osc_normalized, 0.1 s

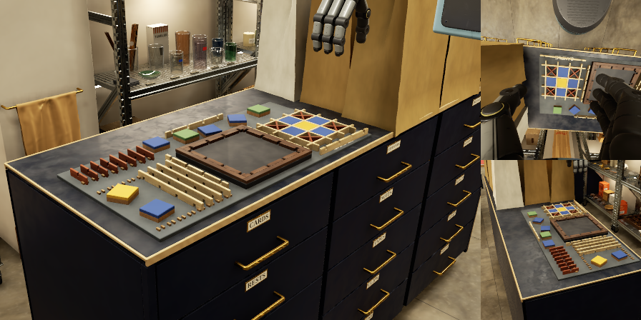R 550 -202 276, 0 0 -100, 2 100 0, 127, tips 0 -77 176, 30 73 178, 0 73 178, -30 73 178. Base. Camera -117 997 574, 58 -70 -42, -76 -65 2

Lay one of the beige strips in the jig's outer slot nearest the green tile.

[0.041, 0.151, -0.062, -0.003, 0.002, -0.014, -0.46, 0.000, 0.013, 0.000, 0.000, -0.025, -0.001, 0.000, -0.025, -0.001, 0.000, -0.025, -0.001, 0.000, 0.000, 0.000]
